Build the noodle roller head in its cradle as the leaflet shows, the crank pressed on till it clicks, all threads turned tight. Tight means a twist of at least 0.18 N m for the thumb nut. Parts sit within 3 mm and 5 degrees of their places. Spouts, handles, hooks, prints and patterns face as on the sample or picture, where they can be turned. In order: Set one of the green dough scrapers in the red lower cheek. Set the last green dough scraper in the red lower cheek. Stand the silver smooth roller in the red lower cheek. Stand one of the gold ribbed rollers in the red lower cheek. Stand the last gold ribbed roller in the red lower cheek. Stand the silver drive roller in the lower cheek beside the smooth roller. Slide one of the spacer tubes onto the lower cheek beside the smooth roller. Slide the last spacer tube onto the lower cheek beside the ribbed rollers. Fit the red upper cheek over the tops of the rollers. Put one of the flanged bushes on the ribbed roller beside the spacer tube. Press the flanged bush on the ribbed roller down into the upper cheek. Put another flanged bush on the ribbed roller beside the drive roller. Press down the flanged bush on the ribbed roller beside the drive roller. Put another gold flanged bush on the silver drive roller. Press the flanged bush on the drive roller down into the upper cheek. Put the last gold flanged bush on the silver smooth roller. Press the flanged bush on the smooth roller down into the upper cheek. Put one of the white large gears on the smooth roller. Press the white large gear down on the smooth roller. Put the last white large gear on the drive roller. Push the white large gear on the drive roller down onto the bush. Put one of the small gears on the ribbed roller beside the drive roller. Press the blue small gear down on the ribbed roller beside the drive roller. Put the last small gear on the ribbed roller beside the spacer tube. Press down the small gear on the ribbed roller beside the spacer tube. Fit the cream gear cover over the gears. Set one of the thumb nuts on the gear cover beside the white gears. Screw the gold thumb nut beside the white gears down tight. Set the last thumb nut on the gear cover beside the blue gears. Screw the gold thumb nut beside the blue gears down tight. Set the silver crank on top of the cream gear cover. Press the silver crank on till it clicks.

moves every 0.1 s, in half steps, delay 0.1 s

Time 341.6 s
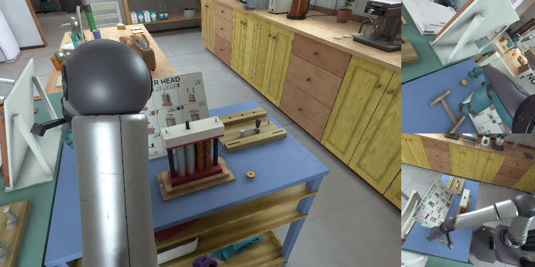C537 R398624395500600500424500566064t515508624i524586625m507589625r490540566l479539560e470529317

R452588591501478502500t500505500i500494500m500488500
R454588587503480501500t500502500i500495500m500495500
R464584573503484501500t500502500i500496500m500495500
R472576556503488501500t500501500i500498500m500499500
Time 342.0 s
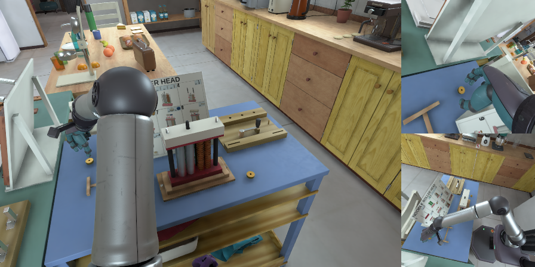C537 R389638410500600500417500556045t515517624i524576625m507577625r490540566l479539560e467545336

R483560533501492502500t500508499i500496499m500495499r500501498l500500498
R492544517t500503500i500498500m500498500r500500499l500500499
R497524507t500509499i499495499m500495499r500500498l500500499
Rt500497501i500501501m500501501r500500501l501500501
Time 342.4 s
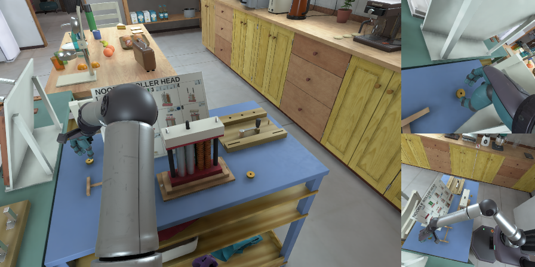C537 R386648416500600500414500552035t515523624i524573625m506573625r490540565l478539559e464557345

R500502500
hold
Rt500498500i500501500m500501500
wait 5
R504512495t500506500i500494500m500495500
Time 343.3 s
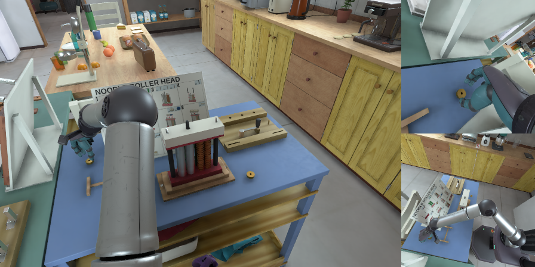C537 R386649417499600500414500552040t515520625i524574626m507574625r490540566l479539559e464558346

R508526495
R508534495499500498500t500506500i500494500m500495500
R507532496t500505500i500494500m500495500
Rt500505500i500494500m500495500
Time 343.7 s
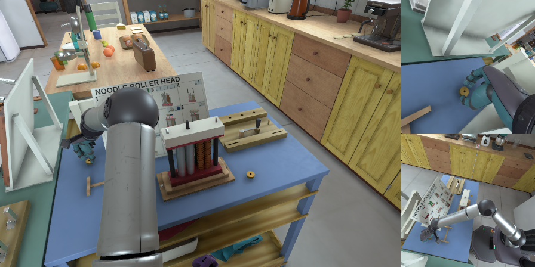C537 R387653416500600500414500552027t515526625i524567626m506569625r490540566l479539559e464559347

Rt500505500i500493500m500495500
R503502498t500501499i500497499m500499499
Rt500506498i499495498m500498499
Rt501511497i499494498m500496498r500500497l500500498
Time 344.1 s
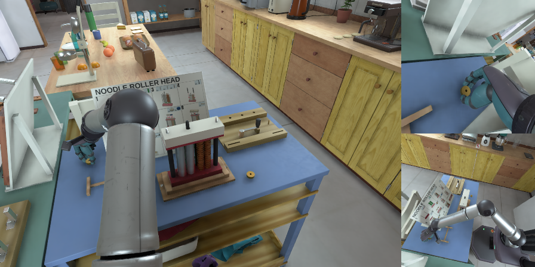C537 R387655416500600500414500552023t515527625i524564626m506565625r490540566l479539559e464560347

Rt502514496i499492498m500494498
Rr500500497l501500497
Rr500500497
Rl501501497
Ri498491497r500500497
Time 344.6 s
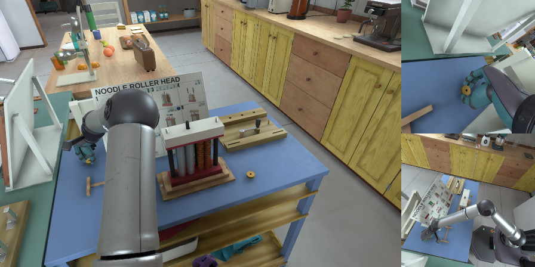C537 R387655416500600500414500552021t515529624i525564626m507565625r490540562l479539556e464560347

R502492499
R502476499r500501497l500500498
R502446499
R499412498
R499386498t502513497i498492498r500501498l500501498
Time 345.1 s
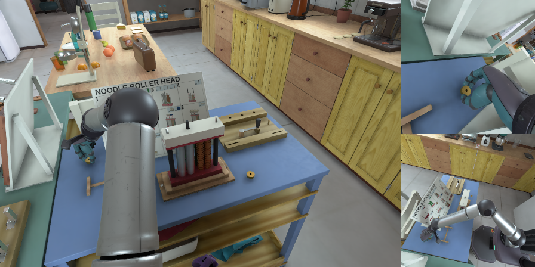C537 R387652416500600500414501552021t515529624i524564626m507565625r490541558l479540553e464559346

R501370497
R502364499
R502366499r499501499l500501499
R502376499
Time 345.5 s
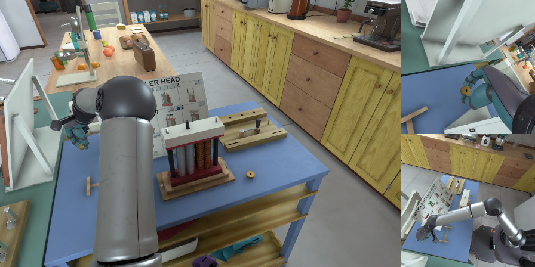C537 R387633416500600500414500552021t515529624i524564626m507565625r490542556l478541551e465550340

R501392497
R501414497
R501438497
R502460499
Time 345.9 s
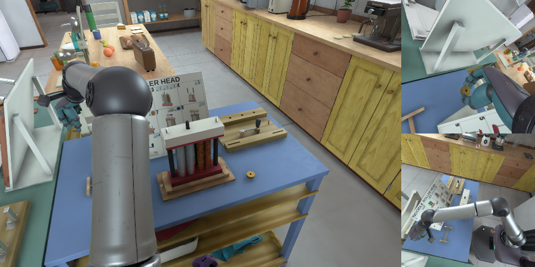C537 R387614416500600500415500552021t515529624i524564626m507565625r490542556l478542551e465544335

hold
hold
hold
hold
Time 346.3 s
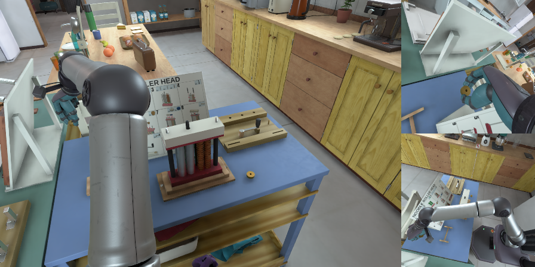C537 R387609416500600500415500552021t515529624i524564626m507565625r490542556l478542551e464543334

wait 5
R503498498 B500498500
B499491500
B498482500
B498472500
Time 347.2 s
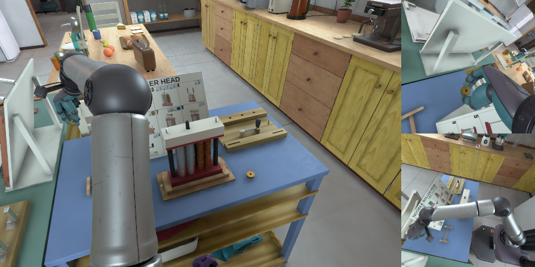C537 R389609416501600500414501552021t515529624i524564626m507565625r490542556l478542551e466543335

B497464500
B496456500
B495449500
B495443501
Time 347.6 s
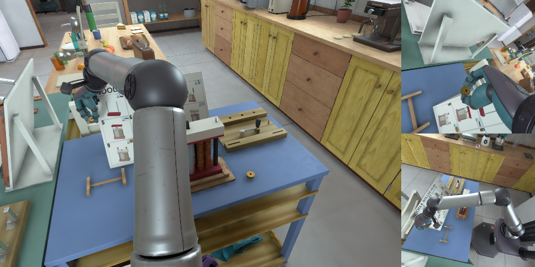C537 R405609420500600500415500552021t515529624i524564626m507565625r490542556l478542551e480543338

B495438501
B494434500
B494431500
B493430500
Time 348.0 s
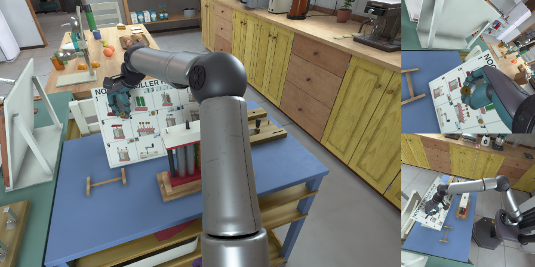C537 R431609427500600500414500552021t515529624i524564626m507565625r490542556l478542551e505543345

B494430500
B494432500
B494434501
B494438500
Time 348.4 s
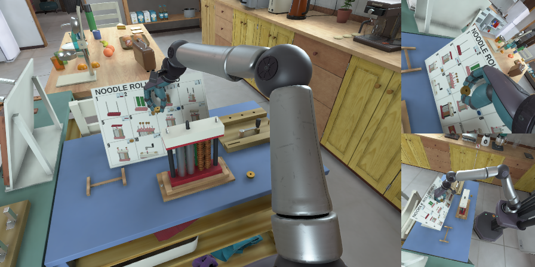C537 R460609434500600500414500552021t515529624i524564626m507565625r490542556l478542551e535543352

R501498497 B495443500
B496450500
B496457501
B497464500
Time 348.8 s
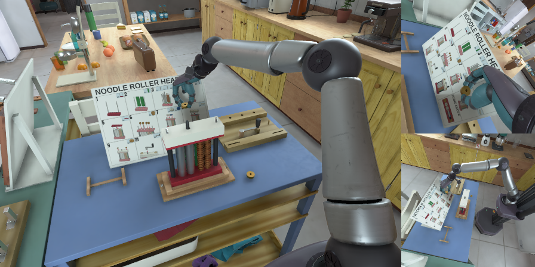C537 R483609440500600500414500552021t515529624i524564626m507565625r490542556l478542551e559543358

B497473500
B498482500
B499491500
hold
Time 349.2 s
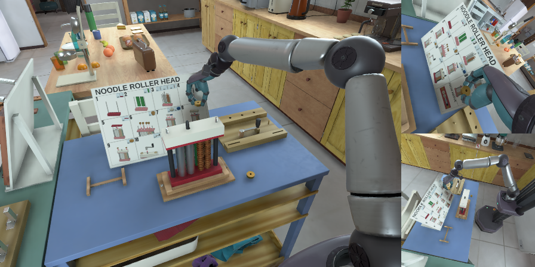C537 R494609443500600500414500552021t515529624i524564626m507565625r490542556l478542551e571543361

hold
hold
hold
hold
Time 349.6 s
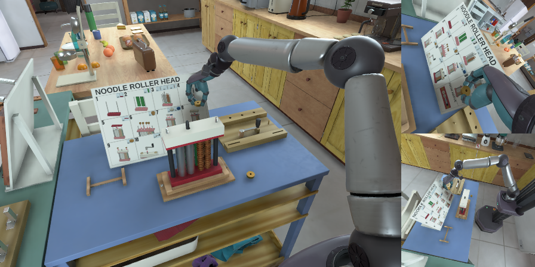C537 R493609443500600500414500552021t515529624i524564626m507565625r490542556l478542551e571543361

R500484493500498500500
R496468483500494500500
R484452458500486500500
R476444430500476500500
R465444406500468500500
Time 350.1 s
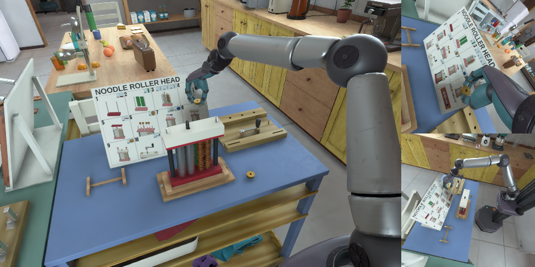C537 R493606440500600500413500549021t515529624i524564626m507565625r490542556l478542551e572542360

R459450390500462500500
R456456381500458500500
R455460376500456500500
R455460376500456500500
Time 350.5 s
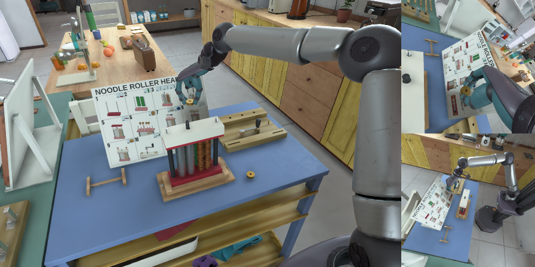C537 R486597424500600500405500531021t515529624i524564626m507565625r490542556l478542551e573536354

R453460378498456501500
R456464381498458501500
R457470387498460501500
R463484400500466500500
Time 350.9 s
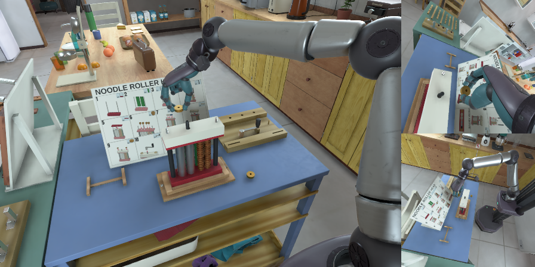C537 R478591403500600500400500506021t515529624i524564626m507565625r490542556l478542551e574532349

R470496417500472500500
R482512443500480500500
R491520468
R498516487
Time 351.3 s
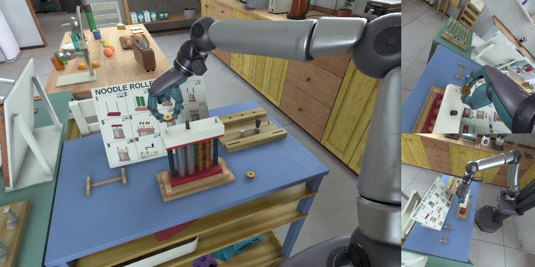C537 R473590389501600500401501488021t515529624i524564626m507565625r490542556l478542551e573531347

hold
hold
hold
hold
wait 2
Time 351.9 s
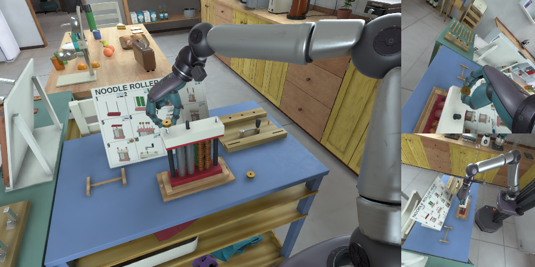C537 R472592387500600500401500486021t515529624i524564626m507565625r490542556l478542551e573531347

R502500499
R500504500
R500508500t501513497m499496499r500501500
R500510500
R500510500
R501510497
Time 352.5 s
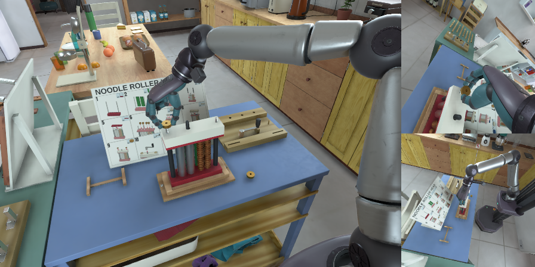C537 R472593388500600500401500486021t515529624i524564626m506565625r490543556l478542550e573532348

R502510499
R503510498
R503512501
R502512499
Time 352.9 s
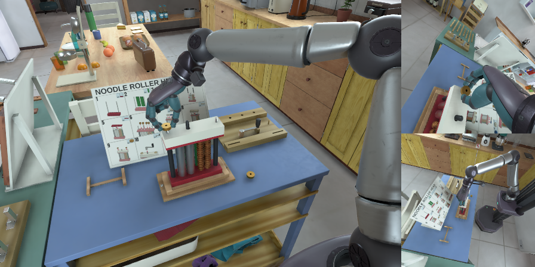C537 R472595387500600500401500486021t515529624i524565626m506565625r490543556l478542550e573532348

R502512499
R503512498
hold
R502498499
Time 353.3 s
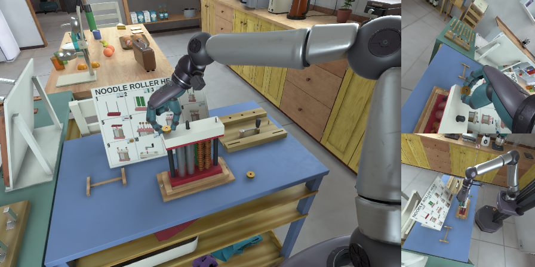C537 R472598387500600500401500486021t515529624i524565626m506565625r490543556l478542550e573532349

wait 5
R504498499500506500500
R504498499500518500500t501518494i499488496m500493497
R503500501500556500500t502519494i498487496
R502500499500592500500t502520494i498486496m500492497
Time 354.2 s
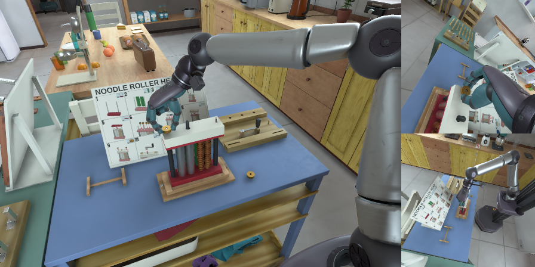C537 R472597387500600500401500490020t515529624i524564626m506564625r490543556l478542550e573532348

R503500498502612499500
R503500498502614499500
R504500499501610502500
R504500499501606502500
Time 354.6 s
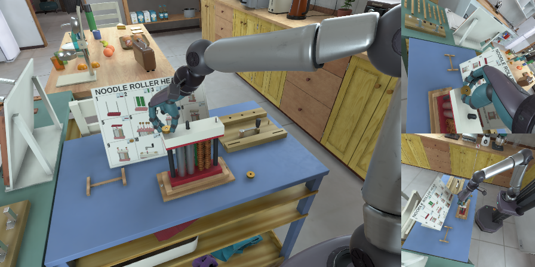C537 R471598387501600499410502544020t514529624i525564626m506564625r490543556l478542550e568523330

R504500499503606501500
R504500499502612499500
R504500499502620499500
R506500501502628499500
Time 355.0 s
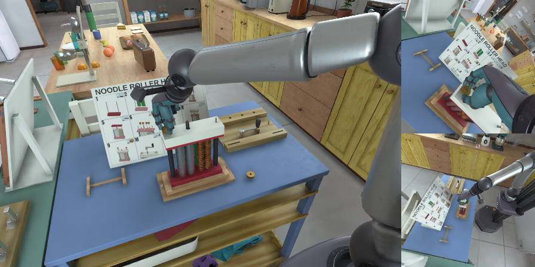C537 R471597387500600499451501587020t514530624i525564626m506564625r490543556l478542550e560521319

R506500501503634498500
R506500501502636496500e390550529
R504500499502638496500t503519494m500494498
R504500499501638497500
